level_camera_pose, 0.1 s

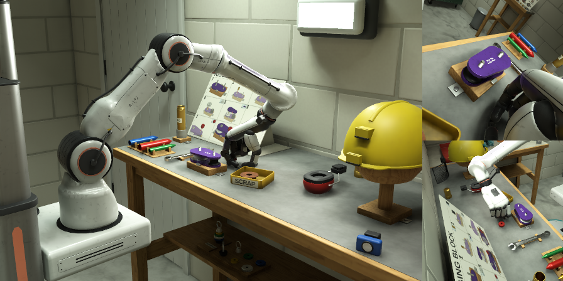R 96 535 1599, 0 100 0, -83 0 55, 1, tips 24 50 154, 26 83 156, 9 62 90, -14 59 81, -31 59 73. Base. Camera 533, 0 26 96, 100 1 0
R524634650500600500417500555001t500500500i500500500m500500500r500500500l500500500 B500500500

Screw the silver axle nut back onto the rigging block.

R524632650500600500417500555000t501512495i501490494m500502498r500502498l500501499
